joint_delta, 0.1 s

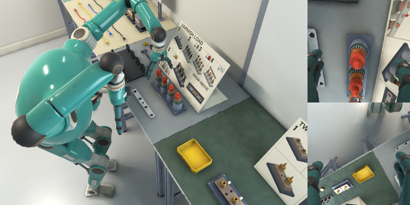R joints 37 136 25 106 -36 103 130, 328 -292 362, 0 0 -100, 0 100 0, 126, tips 0 -75 146, 12 74 147, -12 74 147. L joints 128 75 -93 115 -74 79 94, 459 187 112, -1 -1 -100, 87 49 -1, 126, tips 0 74 146, 12 -73 147, -12 -73 147. Torso joints 385. Base. Camera 479 -905 1144, -4 65 -76, 100 1 -4

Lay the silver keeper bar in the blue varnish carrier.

L515504512493518521495494t500495500i500505500m500504500 B500500500
